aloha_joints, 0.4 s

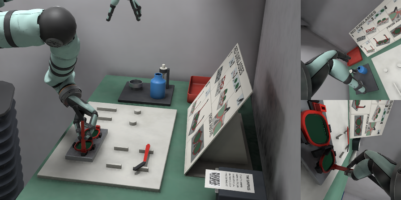R joints 102 48 -122 124 107 -133 160, 401 -292 903, -21 -69 -69, 92 -37 9, 0, tips 13 31 104, 14 47 105, 6 38 53. L joints 107 43 -67 90 105 -107 104, 559 34 1155, 0 0 -100, -100 0 0, 81, tips 13 10 103, 18 -89 104, 3 -90 105. Torso joints 247. Base. Camera 370 -1304 1472, 19 89 -41, 98 -20 3
[1.873, 0.746, -1.176, 1.571, 1.835, -1.872, 1.817, 1.00, 0.013, 0.010, 0.103, 0.018, -0.089, 0.104, 0.003, -0.090, 0.105, 1.789, 0.832, -2.129, 2.167, 1.868, -2.314, 2.792, 0.00, 0.013, 0.031, 0.104, 0.014, 0.047, 0.105, 0.006, 0.038, 0.053, 0.247, 0.000, 0.000, 0.000]

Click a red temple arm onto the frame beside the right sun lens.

[1.873, 0.746, -1.177, 1.572, 1.835, -1.872, 1.819, 1.00, 0.013, 0.010, 0.103, 0.018, -0.089, 0.104, 0.003, -0.090, 0.105, 1.786, 0.832, -2.131, 2.167, 1.866, -2.314, 2.794, 0.04, 0.011, 0.028, 0.104, 0.013, 0.051, 0.105, 0.006, 0.038, 0.053, 0.247, 0.000, 0.000, 0.000]
